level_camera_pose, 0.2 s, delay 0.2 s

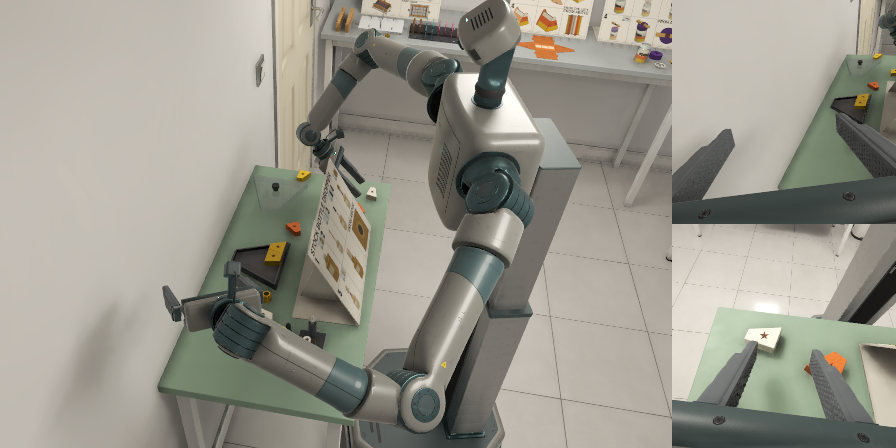R 141 1291 1611, 69 71 -14, -20 0 -98, 66. L -217 891 784, -41 48 78, 91 12 40, 128. Base. Camera 1350, 3 67 74, 100 -5 0
R535823653569571486480500402066 L446723446459548578591512540128 B500500500

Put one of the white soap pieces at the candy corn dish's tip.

R547822660566570473463500407066
